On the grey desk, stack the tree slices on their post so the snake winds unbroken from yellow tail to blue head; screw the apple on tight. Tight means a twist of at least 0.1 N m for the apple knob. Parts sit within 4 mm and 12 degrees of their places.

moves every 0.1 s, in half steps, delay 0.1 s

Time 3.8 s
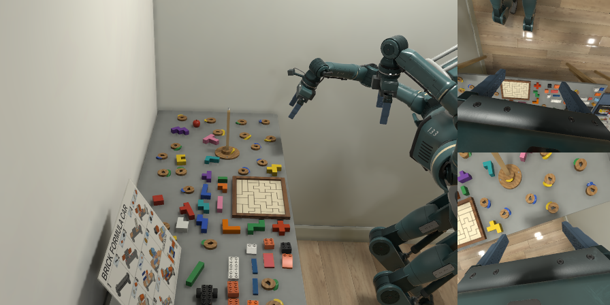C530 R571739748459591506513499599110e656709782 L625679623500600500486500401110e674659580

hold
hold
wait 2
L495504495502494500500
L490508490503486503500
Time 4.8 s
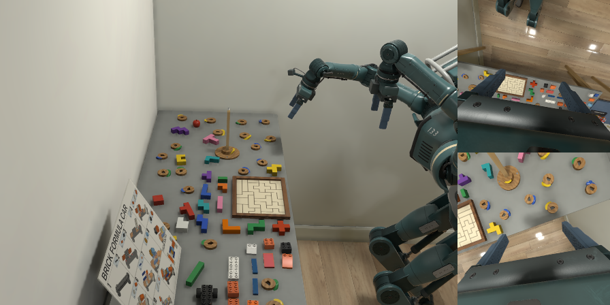C530 R571739749458591506514500599110e656709782 L621682620497600504502504400110e674662575

L462536458515446506500e496536454
L459542454517440506500e497544452
L456548451519434506500e500552449
L456554451523430505500e502558447
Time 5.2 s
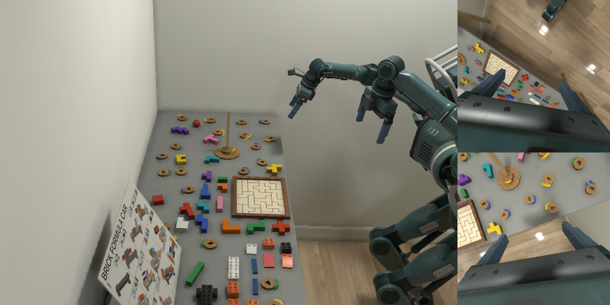C530 R571739749458591506514500599110e656709782 L613690611489599512540516410110e673670566

L456556451526428504500e504564448
L456560451528426502500e503570449
L457564453531426501500e507574452
L461566456535426500500e512576456
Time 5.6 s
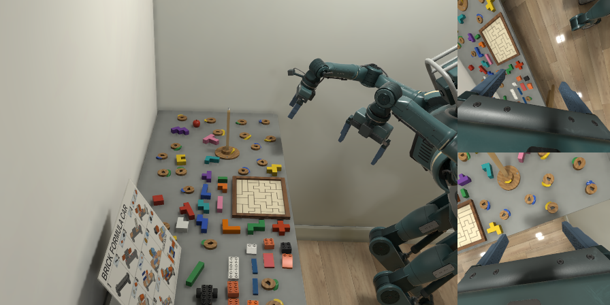C530 R571739749458591506514500599110e656709782 L603702600477595522580531448110e673684555

L464568461537426498500e513580460
L467564466537428498500e514580466
L470562469538432496500e515578473
L475560474538438496500
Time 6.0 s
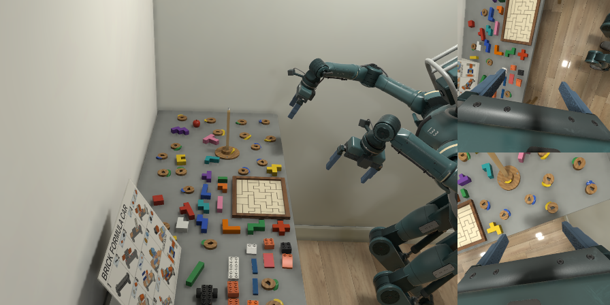C530 R571739749458591506514500599110e656709782 L595717592463588530593536508110e676701546

L480558479538442496500
L483550484538446496500
L485544486536452496500
L488538491532460495500
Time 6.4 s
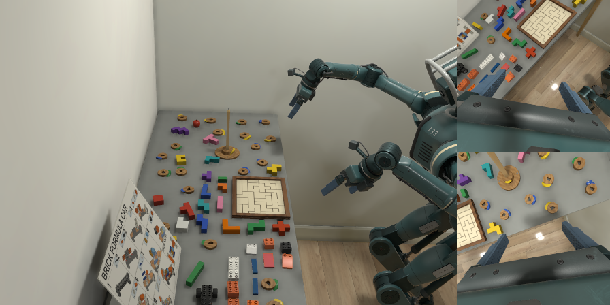C530 R571739749458591506514500599110e656709782 L590729587451579536579524556110e680717542

L491534494530464497500
L493526494525472498500
L495520495519478496500
L496514499513484497500
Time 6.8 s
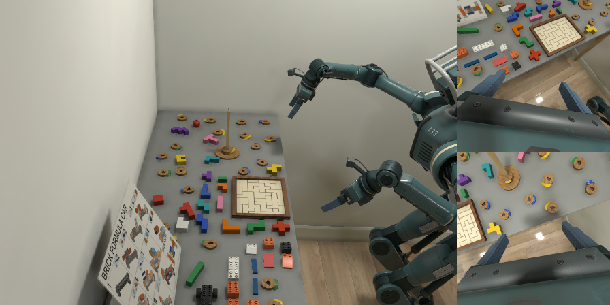C530 R571739749458591506514500599110e656709782 L588737585443572538561506579110e683729541

L498508500506492499500
L500502500502498500500
hold
hold
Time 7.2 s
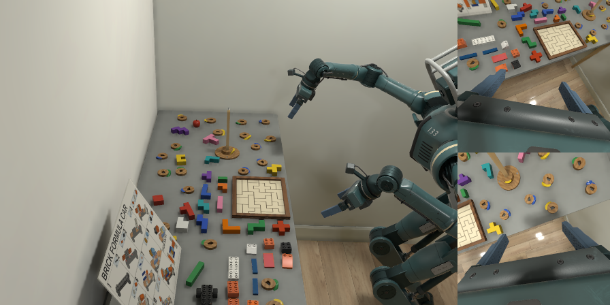C530 R571739749458591506514500599110e656709782 L587739585441571539555500584110e684731541

L500500500500500500500
B505502497
B513507492
R496502499 B524512485
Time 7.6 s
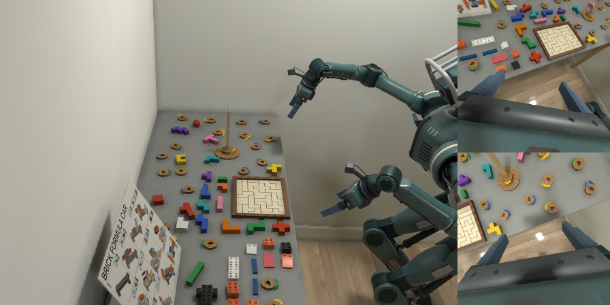C530 R570739749458591506515500599110e656709782 L586738586441571539555500583110e683731541

B534516479
B543520474
B550523470
B554525467
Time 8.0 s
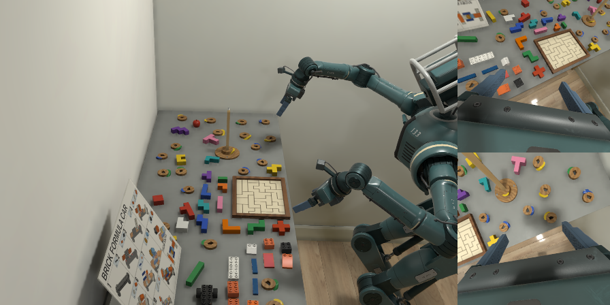C530 R558739754459591509521500598110e648709781 L563739590444571543561500579110e660731539

B557527465
B559527464
B558526464
B556526465
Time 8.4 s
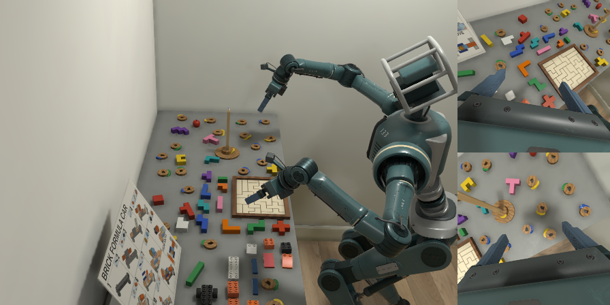C530 R541739763460591513532500595110e633709780 L528739599449571549569500572110e620731538

B552524468
B546521472
B538518477
B530514482
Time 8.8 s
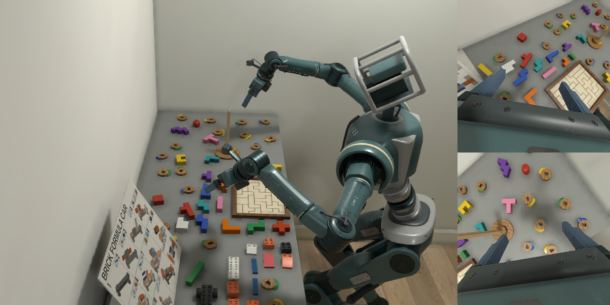C530 R527739773462591517541500591110e620709781 L498739611454571553576500565110e583731542

B519509488
B509504494
hold
hold
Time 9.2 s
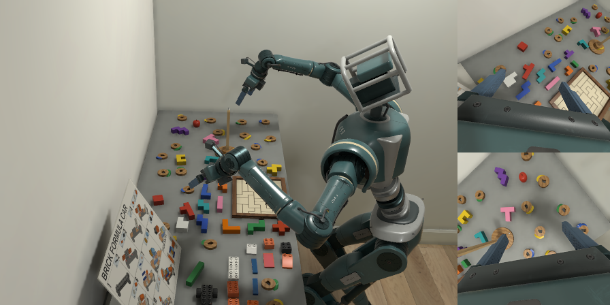C530 R523739776462591518543500590110e614709782 L489739616455571555578500563110e568731544

hold
hold
hold
R500494500 L500494500
R500482500e500482500 L500482500e500482500
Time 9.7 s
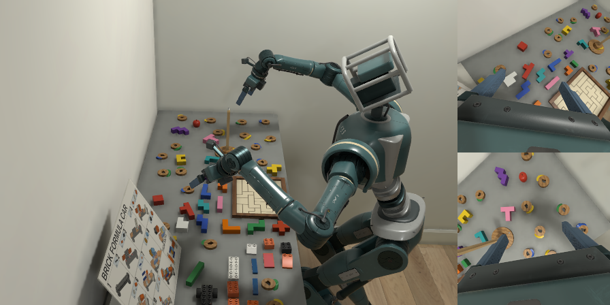C530 R523739776462591518543500590110e615709782 L489739615455571555578500563110e568731544

R500466500e500464500 L500466500e500466500
R500454500e500456500 L500454500e500456500
R500448500e499454498 L500448500e498450500
R500456500e499460498 L500456500e498458500
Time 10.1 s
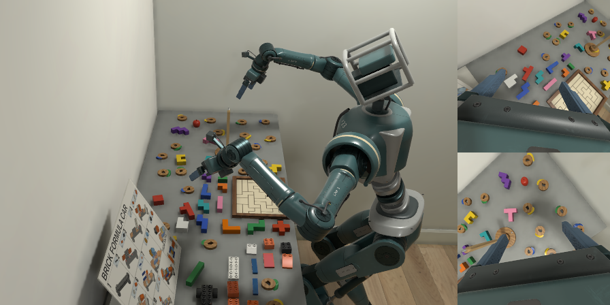C530 R523730776462591518543500590110e614702782 L489730615455571555578500563110e568725544

R500470500e500470500 L500470500e500470500
R500470500e500470502 L500470500e500470500
R500462500e500462500 L500462500e500462500
R500466500e500464500 L500466500e500464500
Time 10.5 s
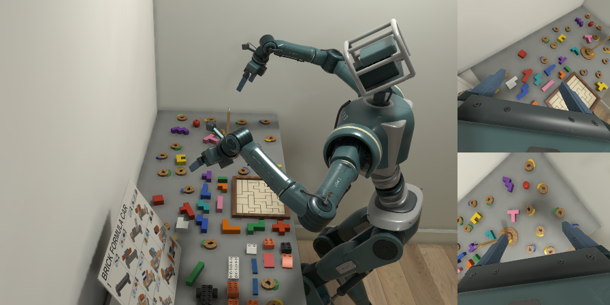C530 R523722776462591518543500590110e614694782 L489722615455571555578500563110e568716544

R500466500e500464500 L500468500e500466500
R500470500e501466502 L500470500e502468500
R500480500e501474502 L500480500e502476500
hold
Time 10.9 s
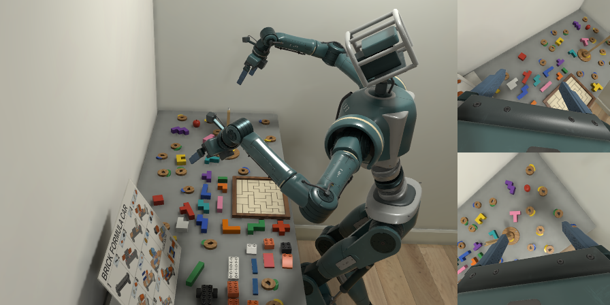C530 R523715776462591518543500590110e614686782 L489715615455571555578500563110e568709544

R500502500
hold
hold
hold
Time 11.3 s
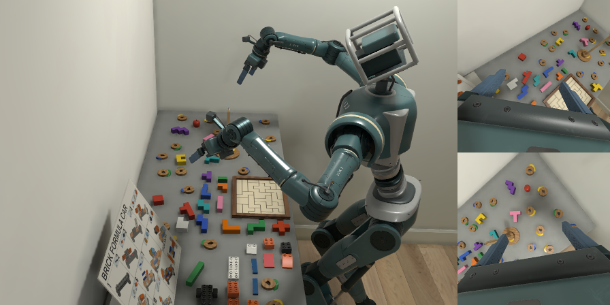C530 R523715776462591518543500590110e614685782 L489715615455571555578500563110e568708544

L505514487500492500479
L513532472502486500500
L522554456502480500500
L528566441500478500472
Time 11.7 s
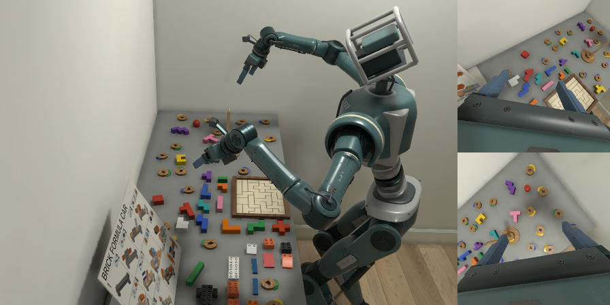C530 R523715776462591518543500590110e614685782 L491720611451570552573500569092e570714544

L534568434500478500500e572594510
L539564431500480500500e579584514
L541562429500482500500e582572517
L541562427500484500500e585562522
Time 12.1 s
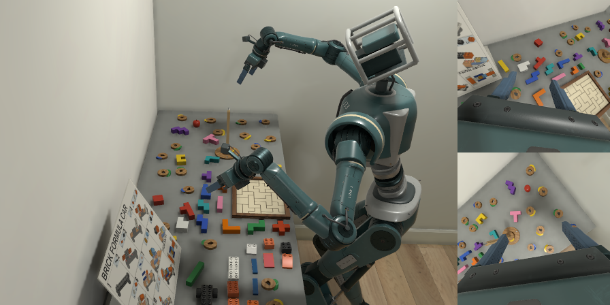C530 R523715776462591518543500590110e614685782 L499734596443570544561500580069e585735547

L543556428500486502500e584550526
L545552428500488502500
L546550424500490500500
L545546422500490500500
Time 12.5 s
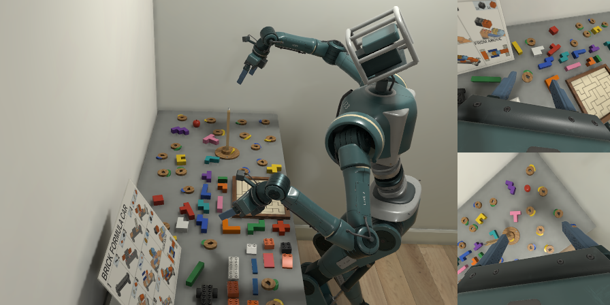C530 R523715776462591518543500590110e614685782 L509747580438569538552500585069e604748552

L547542423500492500500
L547540421500494500500
L548538419500496500500
L548536417500496502500
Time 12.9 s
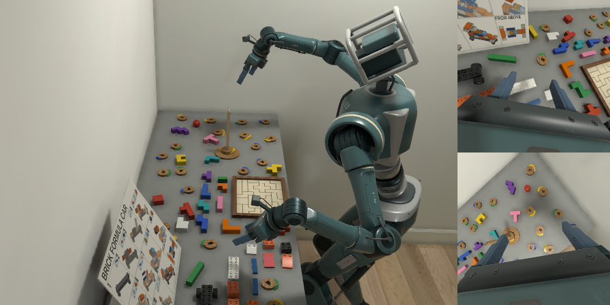C530 R523715776462591518543500590110e614685782 L519756563436569534547500588069e618752558

L548534417
L548530417502498500500
L546528414
L546528414500500500500
